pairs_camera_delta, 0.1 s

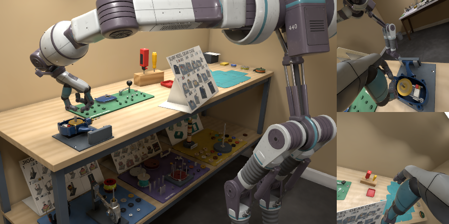R 165 -631 1654, -3 93 37, -43 -35 83, 119, tips 21 -14 152, 30 130 154, 6 130 155. L -367 -4 1310, 0 93 37, -100 3 -8, 3, tips 24 -41 133, 27 -73 135, 9 -55 79. Base. Camera 584, 3 -93 -37

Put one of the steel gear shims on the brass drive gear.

R: position x=+0 y=+0 z=+0 rotation rx=+0.1 ry=+0.0 rz=+0.0 thumb thumb_x=+0 thumb_y=+0 thumb_z=+0 | L: position x=-8 y=+5 z=-19 rotation rx=-0.4 ry=-3.5 rz=-1.3 grip=-3 thumb thumb_x=+1 thumb_y=-3 thumb_z=-2 index index_x=+1 index_y=+4 index_z=-2 middle middle_x=+0 middle_y=+0 middle_z=+1 | base forward=+0 left=+0 turn_left=+0.0
